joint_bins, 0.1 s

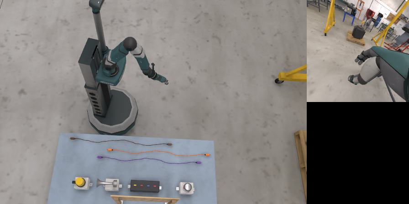R joints -7 24 141 -27 24, 492 78 967, 11 26 -96, 97 -22 5, 50, tips 15 15 124, 24 79 125, 7 79 125. Torso joints 709. Base. Camera 580 -1098 3116, -5 41 -91, 97 24 5

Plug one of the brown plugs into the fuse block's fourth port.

128 127 129 127 128 132 128 128 128 128 128 128 128 128 128 128 137 128 123
